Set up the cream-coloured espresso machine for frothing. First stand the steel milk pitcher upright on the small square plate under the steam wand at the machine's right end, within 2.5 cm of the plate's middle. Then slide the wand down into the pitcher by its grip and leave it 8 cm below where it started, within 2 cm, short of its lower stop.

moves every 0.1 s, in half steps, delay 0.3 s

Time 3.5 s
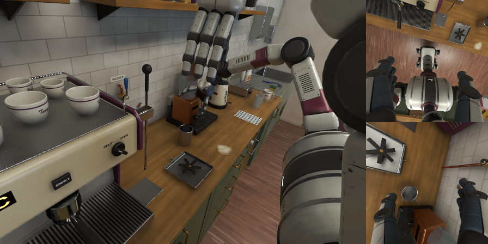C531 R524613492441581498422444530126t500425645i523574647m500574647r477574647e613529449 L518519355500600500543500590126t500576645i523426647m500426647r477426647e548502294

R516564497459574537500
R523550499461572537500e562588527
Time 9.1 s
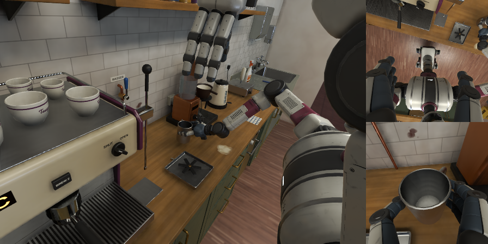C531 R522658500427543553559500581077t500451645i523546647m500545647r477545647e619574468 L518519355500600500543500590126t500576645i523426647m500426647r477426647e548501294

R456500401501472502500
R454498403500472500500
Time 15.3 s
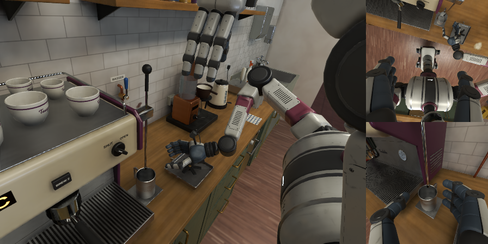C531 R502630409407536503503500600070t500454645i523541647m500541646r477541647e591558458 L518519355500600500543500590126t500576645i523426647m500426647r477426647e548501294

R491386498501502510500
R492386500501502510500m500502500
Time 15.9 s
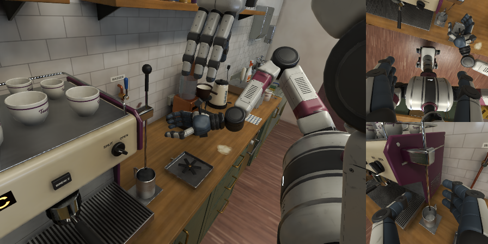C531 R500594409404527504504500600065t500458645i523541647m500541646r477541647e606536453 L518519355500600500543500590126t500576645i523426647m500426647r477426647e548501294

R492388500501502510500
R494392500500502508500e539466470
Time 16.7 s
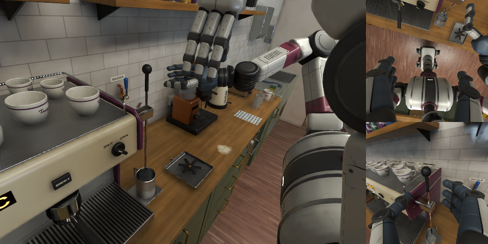C531 R497550409402517507507500600066t500458645i523541647m500541646r477541647e622520442 L518519355500600500543500590126t500576645i523426647m500426647r477426647e548502294

R500494500
hold
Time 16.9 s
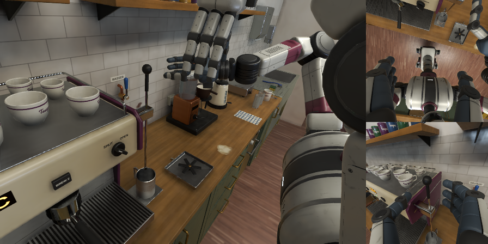C531 R496543409401515506507500600066t500458645i523541647m500541646r477541647e622521443 L518519355500600500543500590126t500576645i523426647m500426647r477426647e548502294

hold
hold
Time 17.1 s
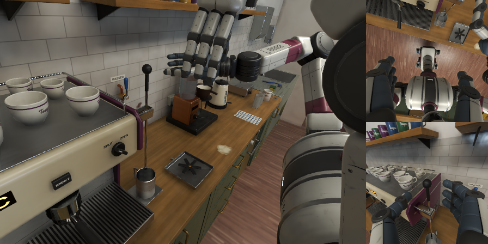C531 R496541409401514507507500600066t500458645i523541647m500541646r477541647e623521443 L518519355500600500543500590126t500576645i523426647m500426647r477426647e548502294

R487502500t500505500i500495500m500495500r500495500e486510508
R473504502e470516513
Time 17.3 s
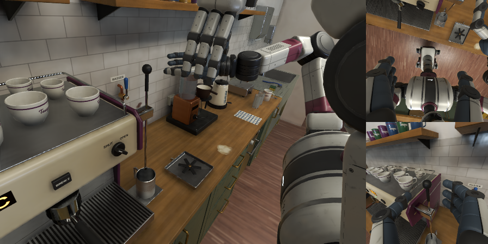C531 R496540409401514507507500600066t500458645i523541647m500541646r477541647e623521443 L518519355500600500543500590126t500576645i523426647m500426647r477426647e548502294

R457508504t500505500i500495500m500495500r500495500e459512508
R447508505t500505500i500495500m500495500r500495500
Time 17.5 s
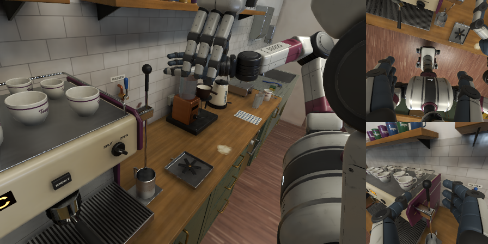C531 R496540409401514507507500600066t500458645i523541647m500541646r477541647e623521443 L518519355500600500543500590126t500576645i523426647m500426647r477426647e548502294

R444506502t500505500i500495500m500495500r500495500
R448506501t500505500i500495500m500495500r500495500
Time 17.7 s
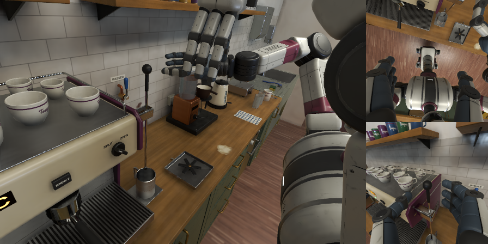C531 R494541409401514507507500600060t500460645i523538647m500538646r477538647e619523444 L518519355500600500543500590126t500576645i523426647m500426647r477426647e548502294

R459506502t500505500i500495500m500495500r500495500
R472504504t500505500i500495500m500495500r500495500
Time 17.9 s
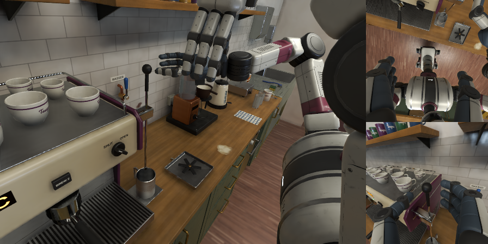C531 R488541410401514507507500600056t500462645i523536647m500536647r477536647e614523444 L518519355500600500543500590126t500576645i523426647m500426647r477426647e548502294

R486502502t500505500i500495500m500495500r500495500
Rt500505500i500495500m500495500r500495500
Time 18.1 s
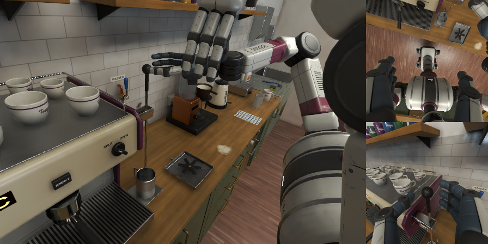C531 R482542410401514507507500600050t500465645i523533647m500533647r477533647e609523443 L518519355500600500543500590126t500576645i523426647m500426647r477426647e548502294

Rt500505500i500495500m500495500r500495500
Rt500505500i500495500m500495500r500495500
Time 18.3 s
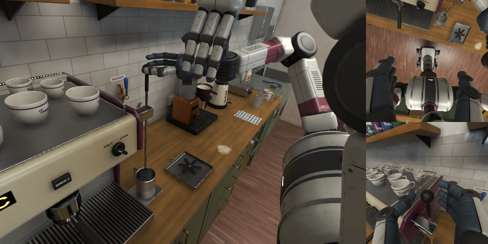C531 R480543410401514507507500600047t500467645i523531647m500531647r477531647e607523442 L518519355500600500543500590126t500576645i523426647m500426647r477426647e548502294

Rt500505500i500495500m500495500r500495500
Rt500505500i500495500m500495500r500495500
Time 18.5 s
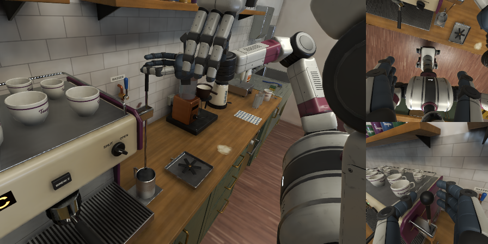C531 R478543410401514507507500600040t500470645i523527647m500527647r477527647e606523442 L518519355500600500543500590126t500576645i523426647m500426647r477426647e548502294

Rt500505500i500495500m500495500r500495500
Rt500505500i500495500m500498500r500495500
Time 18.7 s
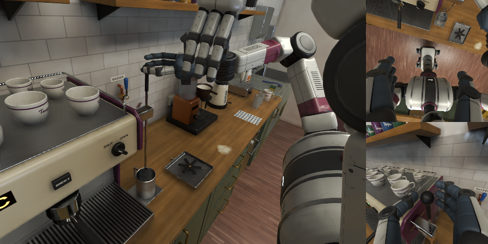C531 R478543410401514507507500600034t500473645i523525647m500524647r477524647e606523442 L518519355500600500543500590126t500576645i523426647m500426647r477426647e548502294

Rt500500499i500495500m500500499r500495500
Ri500495500r500495500
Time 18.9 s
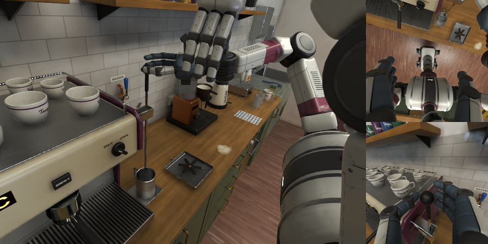C531 R478543410401514507507500600030t500475645i523522647m500522647r477522647e606523442 L518519355500600500543500590126t500576645i523426647m500426647r477426647e548502294

Rt500499500i500495500r500495500
Ri500495500r500499500
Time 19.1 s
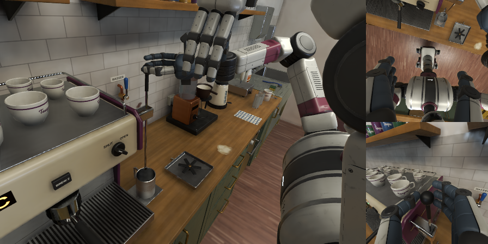C531 R479543410401514507507500600027t500477645i523519647m500521647r477519647e606523442 L518519355500600500543500590126t500576645i523426647m500426647r477426647e548502294

Ri500495500m500501500
Ri500495500
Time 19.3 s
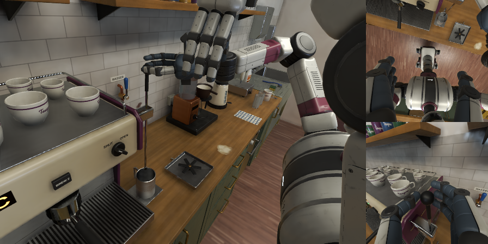C531 R478543410401514507507500600028t500476645i523516647m500522646r477517647e606523442 L518519355500600500543500590126t500576645i523426647m500426647r477426647e548502294

Ri500495500
Ri500495500
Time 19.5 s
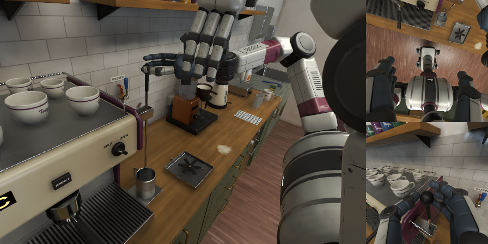C531 R478543411401514507507500600029t500475645i523513647m500522646r477516647e606523442 L518519355500600500543500590126t500576645i523426647m500426647r477426647e548502294

Rt500501500i500497500
R500506500t500510497i500497498m500497499r500494498
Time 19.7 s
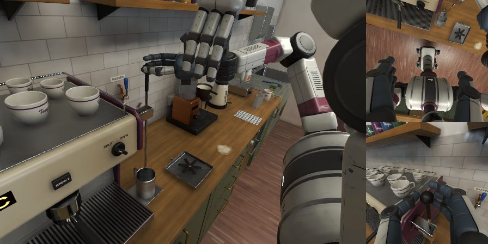C531 R479543410401514507507500600030t500475645i523511647m500523646r477516647e606523442 L518519355500600500543500590126t500576645i523426647m500426647r477426647e548502294

R500516500t500515495i500495497m500494499r500492497
R500528500t500515494i500495497m500493498r500491497
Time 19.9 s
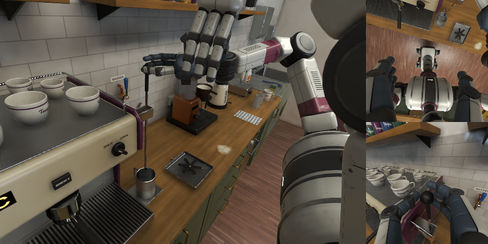C531 R479543410401514507507500600030t500476645i523508647m500523646r477517647e606523442 L518519355500600500543500590126t500576645i523426647m500426647r477426647e548502294

R501540502t500516493i500495497m500490497r500492497
R501548504t500518493i500495498m500488497r500491497
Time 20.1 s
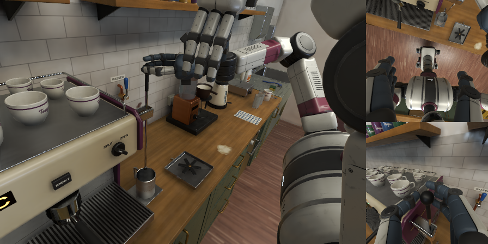C531 R479543410401514507507500600029t500477645i523506647m500523646r477516647e606523443 L518519355500600500543500590126t500576645i523426647m500426647r477426647e548502294

R501550504t500521491i500495498m500486496r500489496
R501550504t500524489i500495498m500484495r500488495
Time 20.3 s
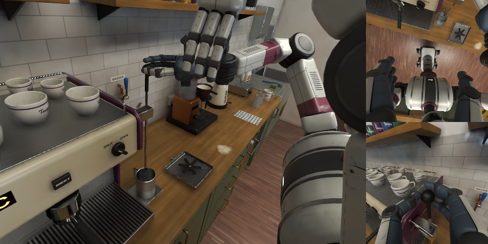C531 R479544410401513507507499600027t500479644i523503644m500523646r477514646e605524443 L518519355500600500543500590126t500576645i523426647m500426647r477426647e548502294

R501550504t500526487i500495497m500483494r500486494
R501550504t500527486m500482494
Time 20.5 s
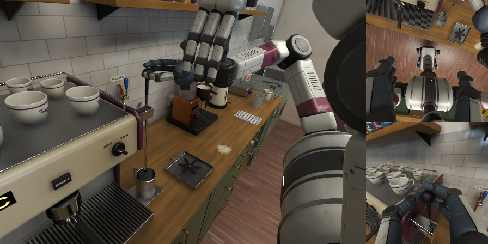C531 R478548410401513507507499600026t500479644i523500643m500523646r477514646e604526445 L518519355500600500543500590126t500576645i523426647m500426647r477426647e548502294

R501550504t500528486i500496498m500480493r500484494
R501546504
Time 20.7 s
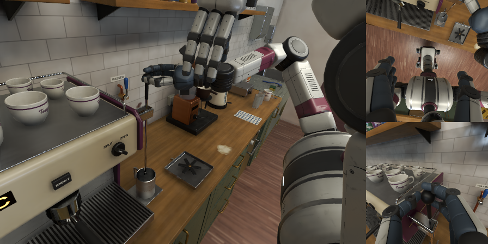C531 R478552410401513507507499600026t500480644i523498642m500523646r477513646e603528446 L518519355500600500543500590126t500576645i523426647m500426647r477426647e548502294

R501540504
R501532504
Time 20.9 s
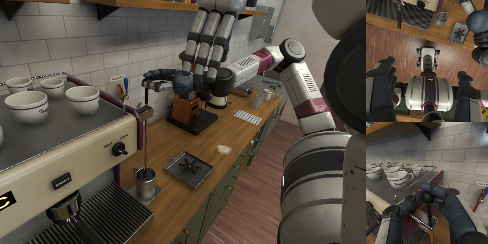C531 R478556410401513507507499600025t500480644i523495640m500523646r477513646e601530447 L518519355500600500543500590126t500576645i523426647m500426647r477426647e548502294

hold
hold
